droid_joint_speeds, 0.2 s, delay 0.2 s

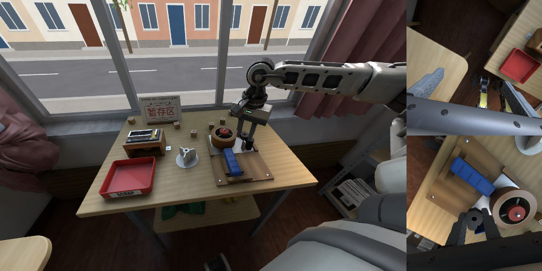R joints 112 71 -109 113 -84 88 -82, 391 -325 119, 1 -1 -100, 84 55 0, 29. L joints 131 46 -119 80 117 -97 29, 480 302 271, 0 0 -100, 0 -100 0, 110. Torso joints 343. Base. Head -25 40. Camera 117 -36 426, 70 -32 -64, -42 -91 0

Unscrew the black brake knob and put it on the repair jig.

[-0.19, 0.51, -0.06, 0.50, -0.33, -0.09, 1.27, 0.83, 0.00, 0.00, 0.00, 0.00, 0.00, 0.00, 0.00, 0.00, 0.000, 0.000, 0.000, 0.00, 0.00, 0.00]
